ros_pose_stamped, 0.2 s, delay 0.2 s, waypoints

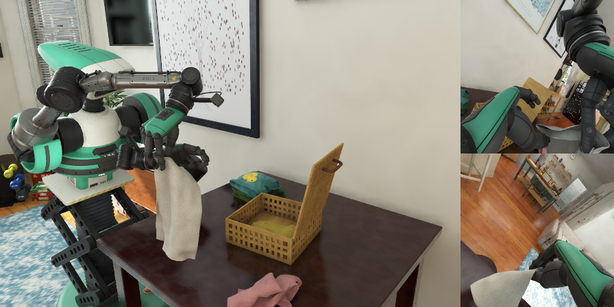R 585 -102 1054, -10 -11 -99, 10 -99 10, 0, tips 13 38 126, 24 49 125, 5 52 126, -10 43 56, -22 42 51. L 592 -6 1017, 96 -15 -25, -23 -92 -33, 60, tips 15 -9 124, 24 -84 125, 6 -84 125, -10 -40 66, -21 -39 60. Camera 1264 -603 1352, -63 71 -32, 75 66 -3
right_pose: {position: {x: 0.5855, y: -0.1019, z: 1.0544}, orientation: {x: 0.996, y: 0.047, z: -0.054, w: 0.055}}
right_gripper: {position: 0.0000}
right_thumb: {thumb_x: 0.0129, thumb_y: 0.0378, thumb_z: 0.1256}
right_index: {index_x: 0.0236, index_y: 0.0492, index_z: 0.1253}
right_middle: {middle_x: 0.0051, middle_y: 0.0523, middle_z: 0.1264}
right_ring: {ring_x: -0.0100, ring_y: 0.0429, ring_z: 0.0560}
right_little: {little_x: -0.0219, little_y: 0.0421, little_z: 0.0509}
left_pose: {position: {x: 0.5916, y: -0.0058, z: 1.0175}, orientation: {x: -0.767, y: 0.194, z: -0.608, w: 0.058}}
left_gripper: {position: 0.0601}
left_thumb: {thumb_x: 0.0147, thumb_y: -0.0090, thumb_z: 0.1240}
left_index: {index_x: 0.0241, index_y: -0.0838, index_z: 0.1253}
left_middle: {middle_x: 0.0063, middle_y: -0.0844, middle_z: 0.1251}
left_ring: {ring_x: -0.0099, ring_y: -0.0401, ring_z: 0.0659}
left_little: {little_x: -0.0210, little_y: -0.0389, little_z: 0.0599}

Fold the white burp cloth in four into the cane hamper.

right_pose: {position: {x: 0.5857, y: -0.1019, z: 1.0539}, orientation: {x: 0.996, y: 0.050, z: -0.055, w: 0.056}}
right_thumb: {thumb_x: 0.0173, thumb_y: 0.0613, thumb_z: 0.1171}
right_index: {index_x: 0.0209, index_y: 0.0401, index_z: 0.1218}
right_middle: {middle_x: 0.0051, middle_y: 0.0423, middle_z: 0.1211}
right_ring: {ring_x: -0.0103, ring_y: 0.0424, ring_z: 0.0560}
right_little: {little_x: -0.0214, little_y: 0.0417, little_z: 0.0509}
left_pose: {position: {x: 0.5907, y: -0.0074, z: 1.0182}, orientation: {x: -0.770, y: 0.199, z: -0.603, w: 0.064}}
left_gripper: {position: 0.0567}
left_thumb: {thumb_x: 0.0147, thumb_y: -0.0120, thumb_z: 0.1239}
left_index: {index_x: 0.0241, index_y: -0.0832, index_z: 0.1253}
left_middle: {middle_x: 0.0063, middle_y: -0.0834, middle_z: 0.1251}
left_ring: {ring_x: -0.0100, ring_y: -0.0411, ring_z: 0.0657}
left_little: {little_x: -0.0207, little_y: -0.0389, little_z: 0.0600}
